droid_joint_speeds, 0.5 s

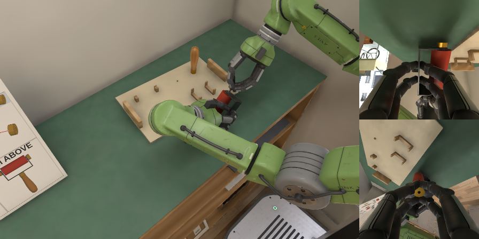R joints -16 -30 68 73 71 -117 -151, 430 39 122, 6 57 -82, -82 -43 -36, 0, tips 19 -3 146, 18 6 146, -18 4 146, -18 -5 145. L joints 18 -25 56 62 111 -145 -136, 394 102 64, -9 -82 -57, 99 -12 1, 0, tips 18 5 146, 18 -7 145, -18 -7 146, -18 6 146. Torso joints 802. Base. Camera 118 552 712, 44 -41 -80, -67 -74 1

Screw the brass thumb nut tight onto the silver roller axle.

[-0.02, -0.01, -0.03, 0.04, -0.05, 0.07, -0.01, 1.00, 0.000, 0.000, 0.000, 0.000, 0.000, 0.000, 0.000, 0.000, 0.000, 0.000, 0.000, 0.000, 0.00, 0.00, 0.00, 0.00, 0.00, 0.00, 0.00, 1.00, 0.000, 0.000, 0.000, 0.000, 0.000, 0.000, 0.000, 0.000, 0.000, 0.000, 0.000, 0.000, 0.000, 0.000, 0.000, 0.000]
